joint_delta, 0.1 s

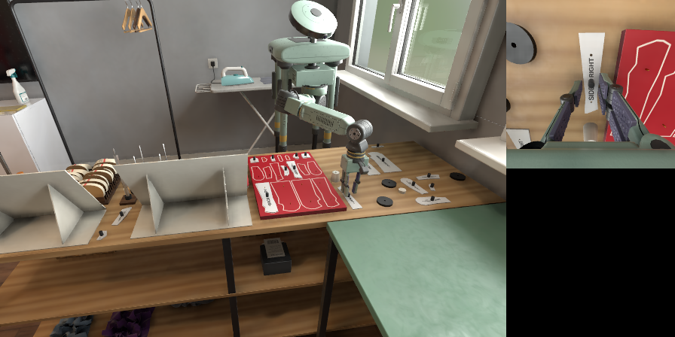R joints 41 107 -99 83 -72 84 35, 809 3 37, 0 -1 -100, 8 -100 1, 28. Torso joints 553. Base. Camera 1706 -427 666, -87 5 -49, 8 100 -4

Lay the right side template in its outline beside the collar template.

R500493494504493492499492 B500500500
